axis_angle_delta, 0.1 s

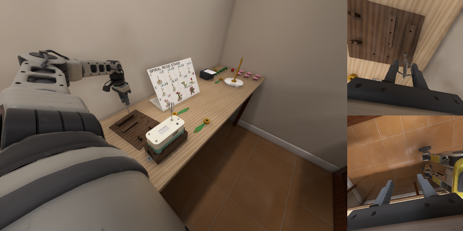R 328 -201 345, 0 0 -100, -100 0 0, 60. L 301 681 139, 0 0 -100, -16 99 0, 33. Base. Head 45 42. Camera 99 59 552, 52 53 -67, 71 -71 0

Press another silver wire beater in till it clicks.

right position: 0.0 0.0 0.0
left position: 0.5 -2.5 4.1; rotation: -0.03 0.02 -1.00 6.4; gripper: 0.0
base: 0.0 0.0 0.0
head: -0.1 0.0
